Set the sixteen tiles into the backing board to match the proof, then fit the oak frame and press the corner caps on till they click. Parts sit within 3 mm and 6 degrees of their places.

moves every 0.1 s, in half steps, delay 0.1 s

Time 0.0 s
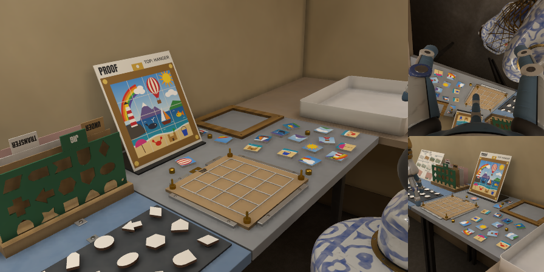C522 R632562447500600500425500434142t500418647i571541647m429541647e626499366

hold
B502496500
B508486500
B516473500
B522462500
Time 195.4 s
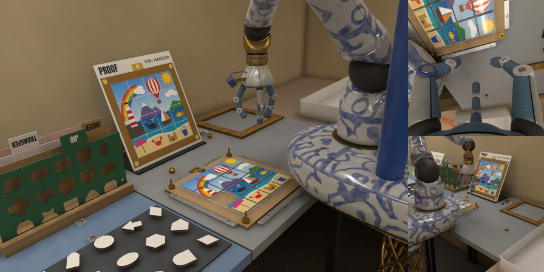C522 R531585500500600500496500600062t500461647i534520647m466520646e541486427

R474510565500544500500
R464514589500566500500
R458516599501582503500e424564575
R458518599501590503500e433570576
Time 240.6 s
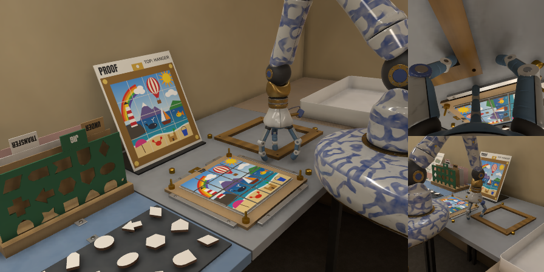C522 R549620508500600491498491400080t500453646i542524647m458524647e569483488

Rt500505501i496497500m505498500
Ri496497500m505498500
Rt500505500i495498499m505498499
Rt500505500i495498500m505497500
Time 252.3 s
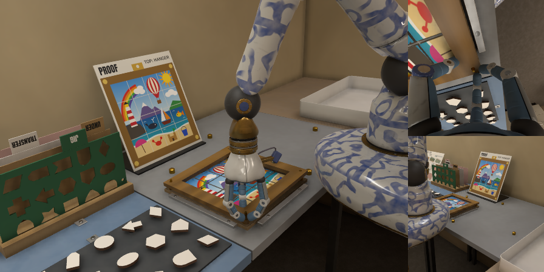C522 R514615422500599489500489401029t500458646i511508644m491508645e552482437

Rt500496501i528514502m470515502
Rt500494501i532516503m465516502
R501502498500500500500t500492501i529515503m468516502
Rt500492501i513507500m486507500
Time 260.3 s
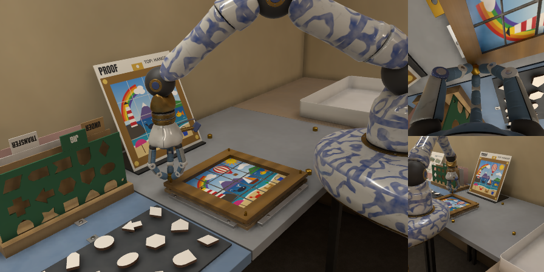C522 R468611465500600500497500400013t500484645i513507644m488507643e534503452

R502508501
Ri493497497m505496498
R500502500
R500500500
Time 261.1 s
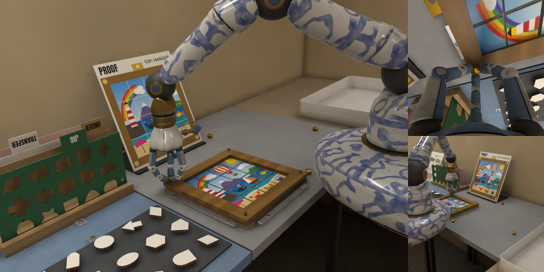C522 R468613465500600500497500400013t500484645i512508644m488506644e533503452

R500506500
R500506500
hold
R500506500
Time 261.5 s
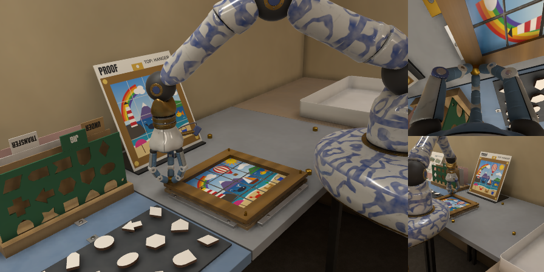C522 R468614465500600500497500400013t500484644i512508644m488506644e533504452

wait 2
R500500500t500503499i495497498m504498498
R500498500t500501499i498499499m502499499
R500498500t500499500i501500500m499500500
Rt500499500i501501500m499501500
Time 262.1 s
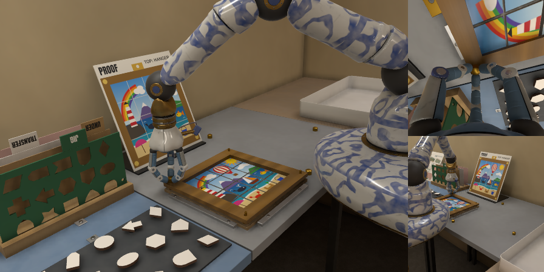C522 R468613465500600500497500400014t500484645i512508644m488506644e533504452

Rt500498500i501501500m498501500
Rt500498500i502501500m498501500
Rt500498500i502501500m498501500
hold
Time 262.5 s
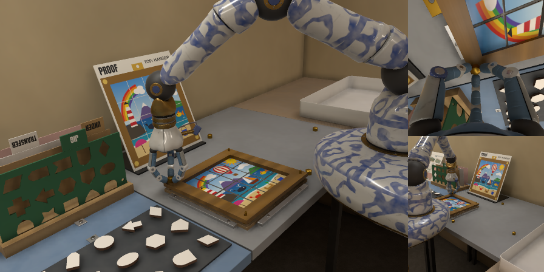C522 R468613465500600500497500400018t500482645i514509644m486507644e533504452

Rt500498501i503502501m496502501
R500498500t500497501i504502502m495503502
R500492500t500496501i504502502
R500488500t500497501m497502501
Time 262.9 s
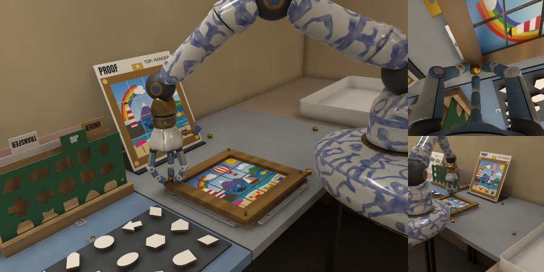C522 R468613465500600500497500400026t500479646i518511645m482510645e533504452

R500488500i502501501m498502501
R500492500
R500496500
hold
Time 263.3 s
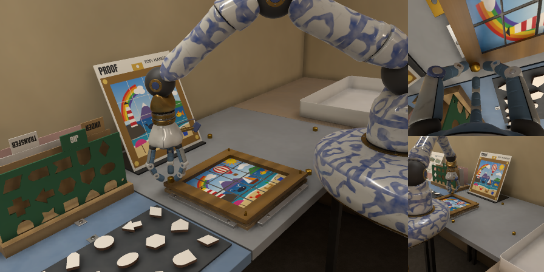C522 R468611465500600500497500400031t500476646i520512647m480512646e534502452

hold
Rt500504500i496497500m504498500
hold
Rt500504500i495497500m504497500
Rt500504500i495497500m504497500
Rt500504500i495498500m504497500
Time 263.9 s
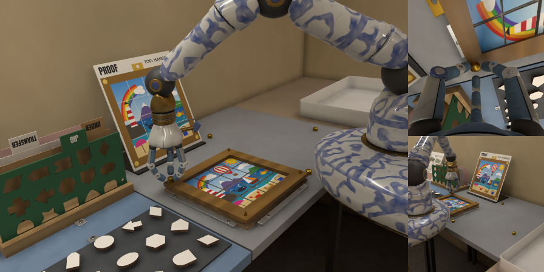C522 R468611465500600500497500400023t500480646i517509647m483510647e534502452

Rt500504500i495497500m504498500
Rt500504500i495497500m505498500
Rt500504500i495497500m505498500
Rt500504500i495497500m505497500
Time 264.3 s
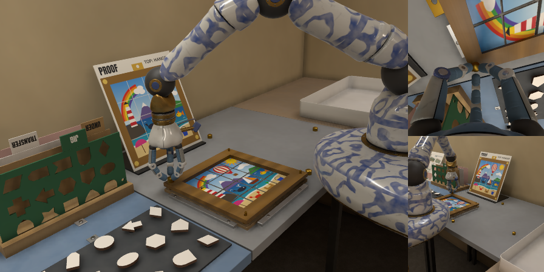C522 R468611465500600500497500400013t500485646i511506647m487507647e534502452

Rt500504500i499500499m505497500
Rt500505500i500500499m505497500
Rt500499500m505497500
Rt500504497i492495496m506496496
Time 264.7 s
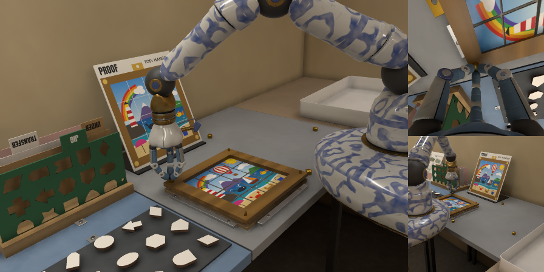C522 R468611465500600500497500400005t500489647i510506647m492505647e534502452

Rt500505497i490494496m507495495
R502504501t500506497
R501508503i489494495m507496495
R499512502t500506498i489494494m508495495
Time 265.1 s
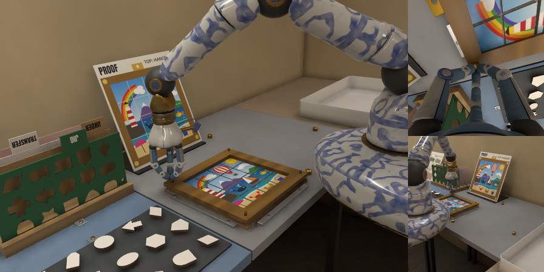C522 R468611465500600500497500400003t500489646i509505647m494504647e534502452

R499516502t500507497i487493493m509494494
R499516502i488493493
Rt500508496i487493492m510494493
R499514502t500509496i486492492m511493493
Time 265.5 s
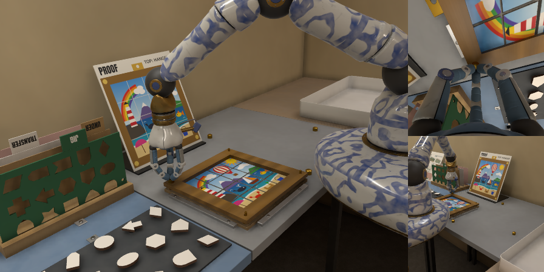C522 R468611465500600500497500400003t500490646i509505647m493504646e534503452

R499508502t500509495i485491491m513493492
R499504502t500510495i483491490m514492491
R501502503t500511494i482490489m515491490
R501500503t500509495i485491490m512493491
Rt500501498i495497495m503498496
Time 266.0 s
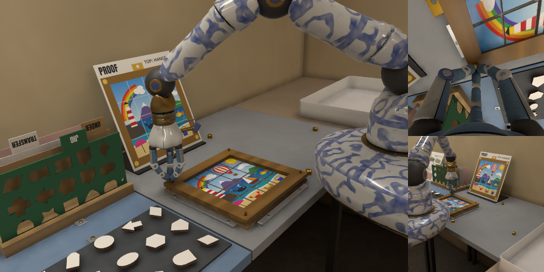C522 R468611465500600500497500400003t500490646i509505647m493504646e534503452

Rt500491500i506503498m492504499
Rt500488501i510506500m488507501
Rt500487502i511506501m486507502
Rt500494501i508504501m492505501
Ri503502500m497502500
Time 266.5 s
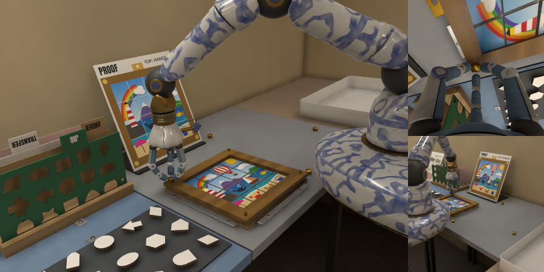C522 R468611465500600500497500400023t500479646i516510646m484509646e534502452

hold
R500502500
R500510500
R500512500
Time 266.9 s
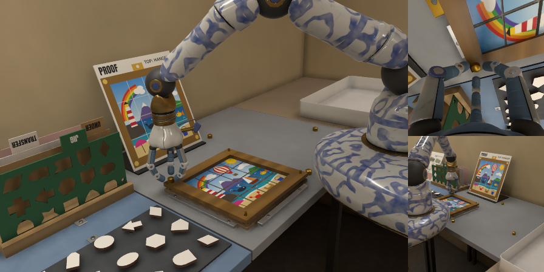C522 R468612465500600500497500400029t500477647i519511646m481511646e534503452

R500510500
hold
R500502500
Rt500503500i498499500m502499500
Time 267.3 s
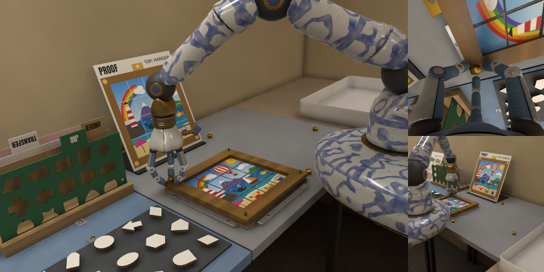C522 R468613465500600500497500400029t500477647i519511646m481511646e533504452

Rt500505500i496498500m504497500
Rt500505500
Rt500505500i496498500m504497500
Rt500505500i496497500m504498500
Rt500505500m504498500
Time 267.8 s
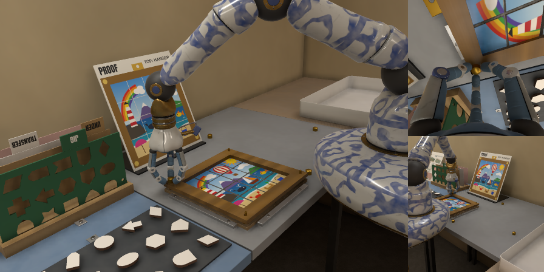C522 R468614465500600500497500400020t500483647i516510646m484509647e533504452

Rt500500499i496497500m504498500
Rt500499499i501500500m504498500
Rt500502499i499499499m501500500
Rt500511496i490494495m508495495
Rt500518492i481489489m516491489
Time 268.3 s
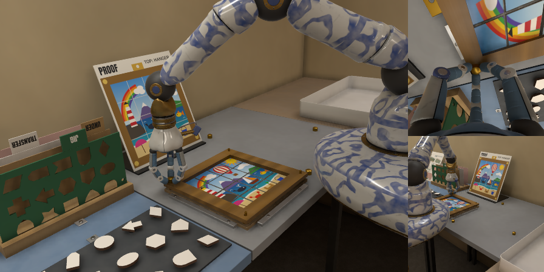C522 R468613465500600500497500400015t500484647i515508647m488507647e533504452

Rm516490489
Rm515491490
Rt500515493
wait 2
R501496498
R501494498
R501492498t500516492i482488489m516490490
Rt500518490i480487487m518489488
R500492500t500520489i478486485m520487486
Rt500521488i477485484m521487485
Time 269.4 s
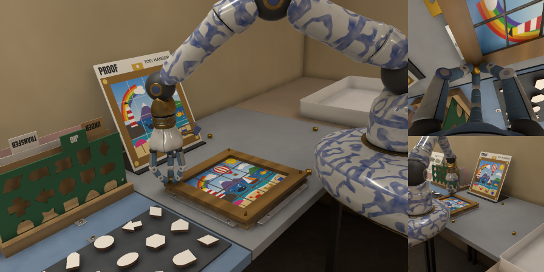C522 R468613465500600500497500400011t500486647i513508646m490506646e533504452

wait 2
R501496498
R501500498t500516492i482488489m516490490
Rt500506498i494496497m505497497
Rt500499500i500501500m499500500
Rt500499500i501501500m499501500
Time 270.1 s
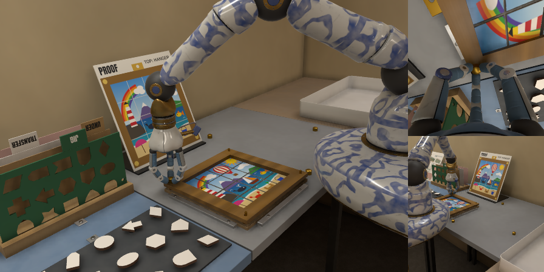C522 R468613465500600500497500400012t500485647i514508647m490506646e533504452

R502498501t500499500i501501500m498501500
Rt500498499i502501499
Rt500495499i504503500m495503500
Ri504502500m495503500
R500500500t500497499i502501500
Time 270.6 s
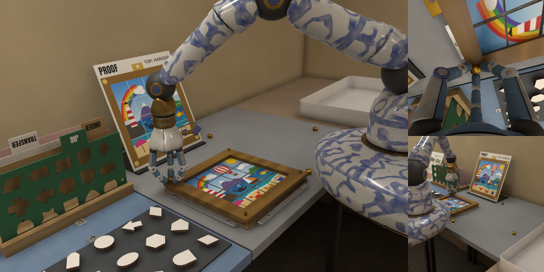C522 R468613465500600500497500400019t500481647i516509647m487508646e533504452

hold
Rt500499500i502501500m497502501
Ri502501500m497502500
R500498500t500498500i503501500m497502500
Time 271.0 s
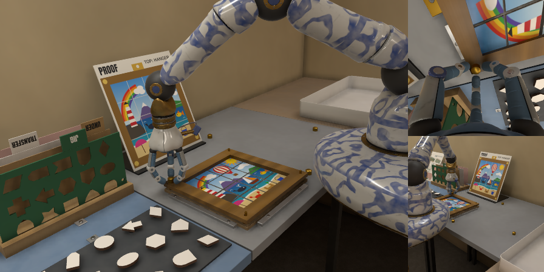C522 R468613465500600500497500400027t500478646i519511647m482510647e533504452

R500494500t500498500
R501490503
R507482514500502500500
R515474532500506500500
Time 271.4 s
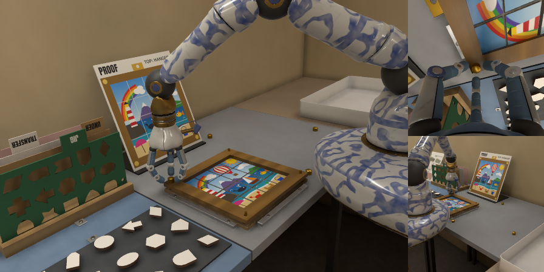C522 R468612466500600500497500400032t500476646i521512647m480512646e534503452

R530476566500514500500
R542486599500522500500
R549494614500528500500e520486547
R550498617500532500500e518492546
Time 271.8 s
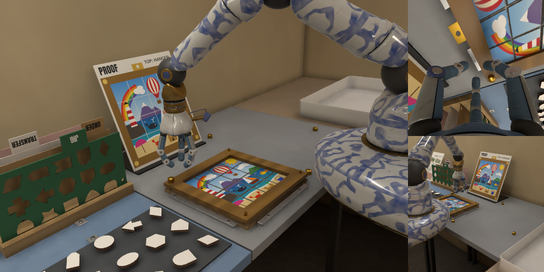C522 R476608482500600500484500401032t500476646i521512647m479512646e538498459

R552500618500536500500e517498550
R549498619500538500500e516502552
R549498619501540498500e513508553
R547500618501542498500e511514554
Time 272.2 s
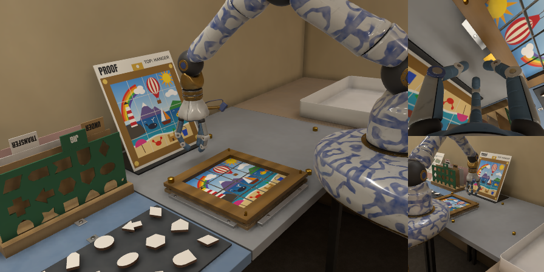C522 R487608507500600500458500409032t500476646i521512647m479512646e542497469

R545500619500544500500e510522556
R539500622500542500500e510528556
R535500622500536500500e508538559
R529502622502530501500
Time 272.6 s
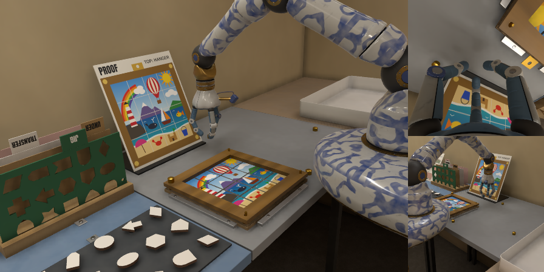C522 R496608533500600499432500427032t500476646i521512647m479512646e544502482

R515508614502516501500
R497514598
R490526563
R491534527502500501500
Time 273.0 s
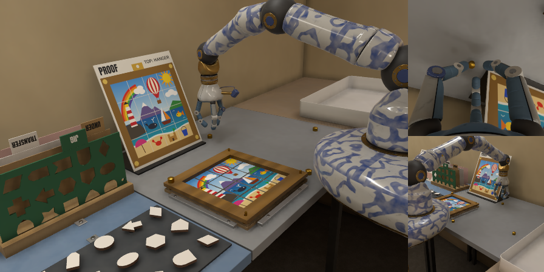C522 R498610556500600499425500434032t500476646i521512647m479512646e546516496

R493526506
R497516501
R497508501
R500506500
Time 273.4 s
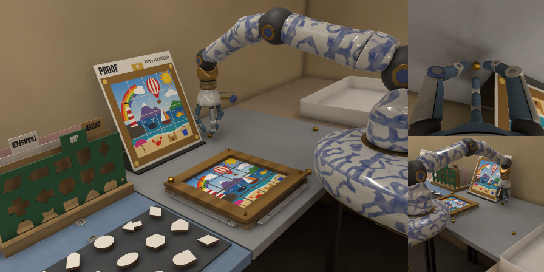C522 R497615558500600500425500434032t500476646i521512647m479512646e545523499

hold
hold
hold
R496512500
R494524500
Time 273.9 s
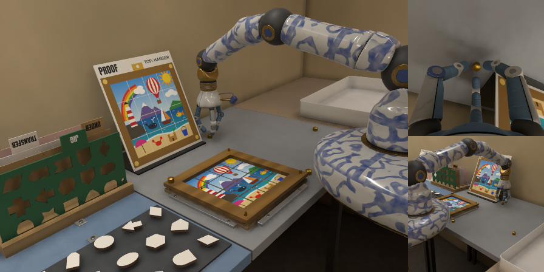C522 R497616558500600500425500434032t500476646i521512647m479512646e545524499

R496526500
R500518500
R500512500
R500508500
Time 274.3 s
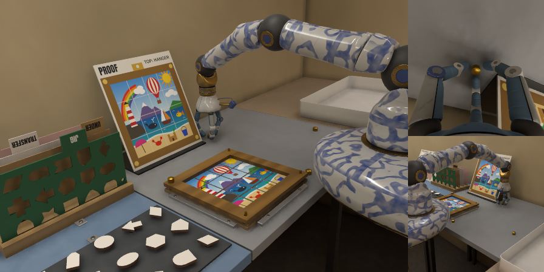C522 R496620558500600500425500434032t500476646i521512647m479512646e544528500

hold
Ri499501500
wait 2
R500502500t500501500i499500500
R500498500t500503499i495498499m504497499
Rt500507497i491495496m509494496
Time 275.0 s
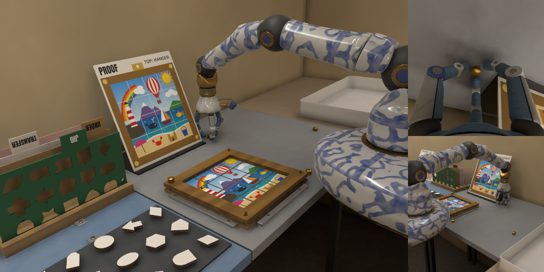C522 R496621558500600500425500434031t500476646i521512646m479512646e544528500

Rt500509497i488493495m512493495
Rt500508497m510494495
Rt500496502i504503503m496502503
Rt500497501i503502502m497502502
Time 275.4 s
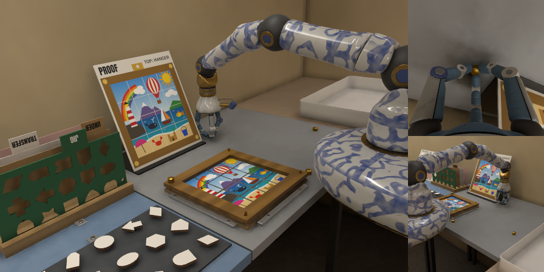C522 R496621558500600500425500434014t500483644i513507643m488507643e544528500

Rt500501500i498499500m502499500
Rt500507498i491495496m509495496
Rt500498502i502501502m498501502
R500498500t500496502i503502502m497502502
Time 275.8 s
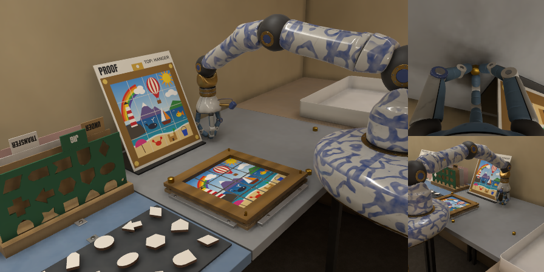C522 R496621558500600500425500434014t500483645i512507644m488507644e544527500

Rt500501500i499499500m501500500
Rt500507497i491495496m509495496
Rt500510496i488493494m511494494
Rt500498501i502501501m498501501
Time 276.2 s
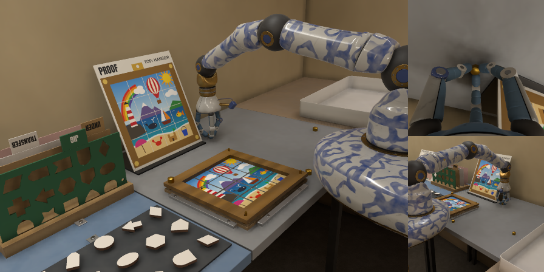C522 R496620558500600500425500434014t500483645i512507645m488507645e544527500

Rt500501500i499499500m501500500
Rt500505498i494497497m506497497
Rt500508497i490494495m510494495
R500498500t500507497
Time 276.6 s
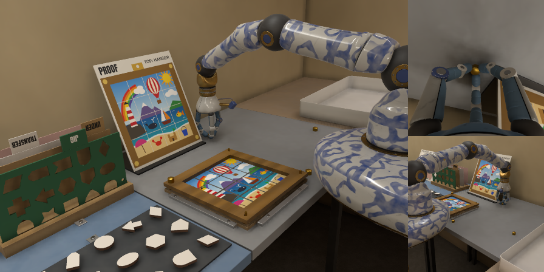C522 R496620558500600500425500434014t500483645i512507645m488507645e544527500

R500484500t500507497
R501466498
R509442478
R517428453
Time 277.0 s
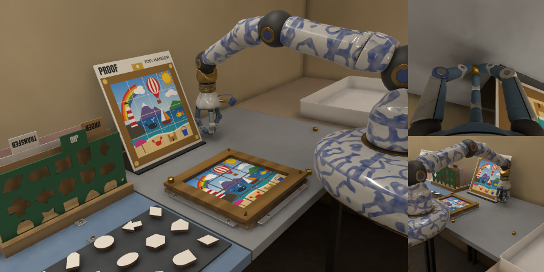C522 R497616557500600500425500434013t500483645i512506645m488506645e545525499

R525440422
R533464397e510396426
R539484382e514408424
R541494381e518424429
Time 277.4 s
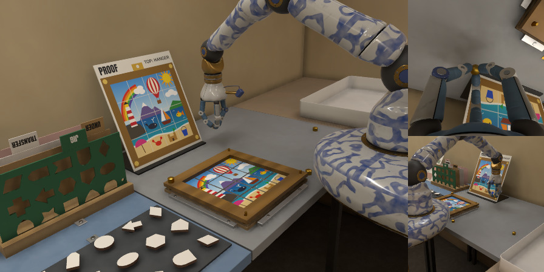C522 R502605539499600501425500434013t500483645i512506645m488506645e547503487

R538498390e518440438
R533500401e517452447
R527500422
R519500447
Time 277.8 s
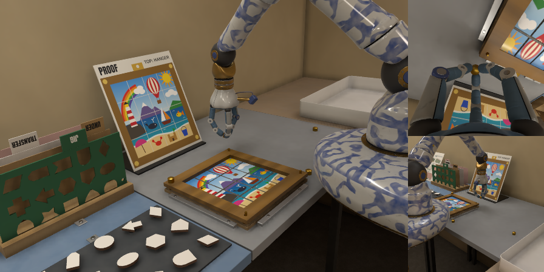C522 R510605517499600501425500434013t500483645i512506645m488506645e551489474

R510502470
R505502483
R501502492
R501504498
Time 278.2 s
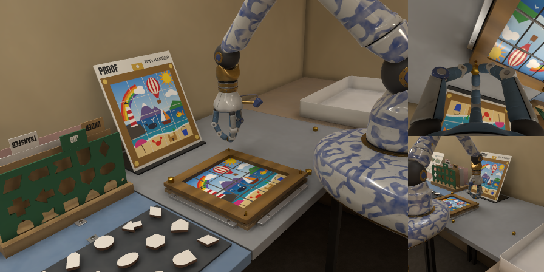C522 R512605511500600500425500434013t500483645i512506645m488506645e553485470

hold
R500502500
hold
hold
R497512501
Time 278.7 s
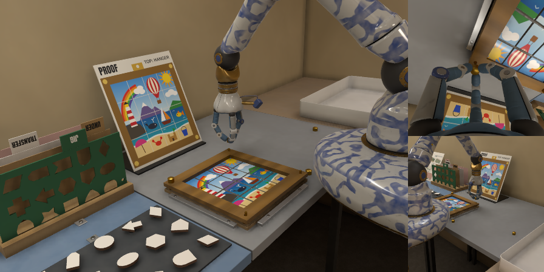C522 R512606511500600500425500434013t500483645i512506645m488506645e552486470

R495524502
R495522502
R499516502
R502512501
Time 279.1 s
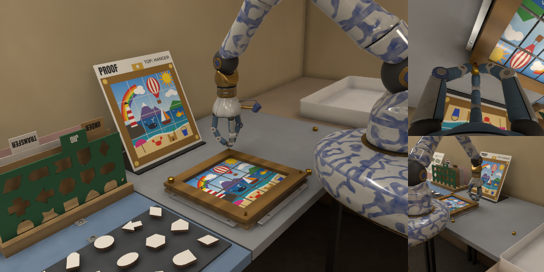C522 R511609511500600500425500434013t500483645i512506645m488506645e550488471

R500508500
R500508500
R500508500
R500506500
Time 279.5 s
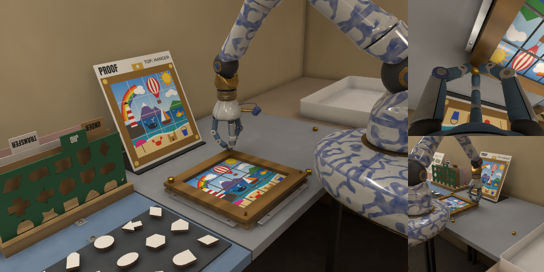C522 R511612511500600500425500434013t500483645i512506645m488506645e550489472

R500502500
hold
hold
R500502500
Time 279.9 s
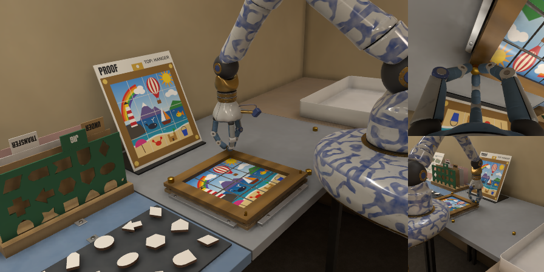C522 R511613511500600500425500434013t500483645i512506645m488506645e549490472

R500506500
R500506500
R502506501
hold
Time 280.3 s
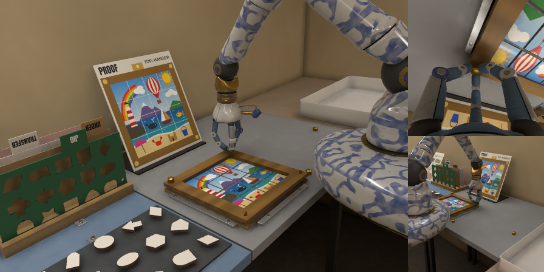C522 R511613511500600500425500434013t500484645i512506645m488506645e549490472

R500506500
hold
hold
R500500500t500506498i493496497m506496497
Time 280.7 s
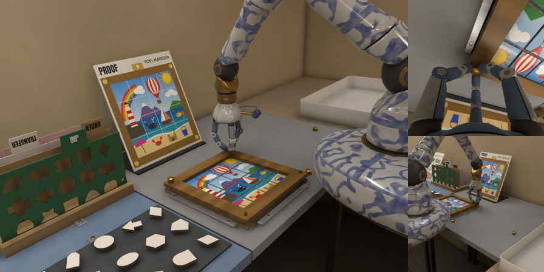C522 R511614511500600500425500434012t500484645i512506645m488507645e549490473

R500496500t500502499i498499499m502499499
Rt500499500i501500500m499500500
Rt500499500i501501500m499501500
Rt500498500i501501500m499501500
